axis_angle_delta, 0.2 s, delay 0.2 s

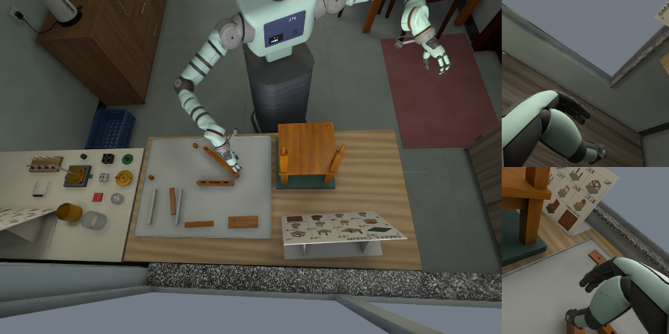R 503 -388 913, -6 25 -97, 99 -9 -8, 37, tips 12 14 104, 18 64 106, 4 65 105. L 518 441 1164, 38 24 -89, -89 -16 -42, 43, tips 12 -11 105, 17 -67 106, 4 -67 106. Base. Camera 1003 -352 2007, -39 1 -92, 31 94 -12

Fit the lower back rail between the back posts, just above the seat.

right position: 0.3 -3.1 -0.7; rotation: -0.66 -0.08 -0.75 4.5; gripper: 3.8; thumb: 0.0 0.0 0.0; index: 0.0 0.0 0.0; middle: 0.0 0.0 0.0
left position: 0.1 -0.1 0.0; thumb: 0.0 0.0 0.0; index: -0.1 0.0 0.0; middle: 0.0 0.0 0.0
